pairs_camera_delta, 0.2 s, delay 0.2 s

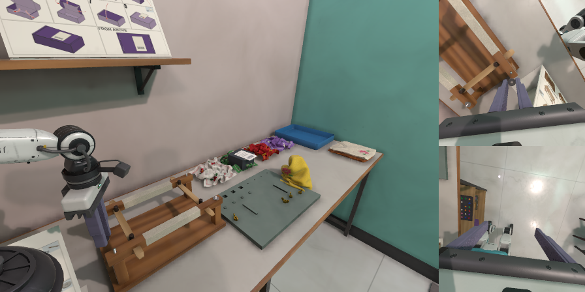R 356 167 104, 0 91 41, 66 31 -69, 128. L -293 229 512, -1 91 41, 19 40 -90, 21. Base. Head 49 24. Camera 611, 0 -91 -41

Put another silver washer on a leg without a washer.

R: position x=+0 y=+0 z=+0 | L: position x=+3 y=+3 z=+3 rotation rx=+0.1 ry=+0.1 rz=+0.0 grip=-20 | base forward=+0 left=+0 turn_left=+0.0
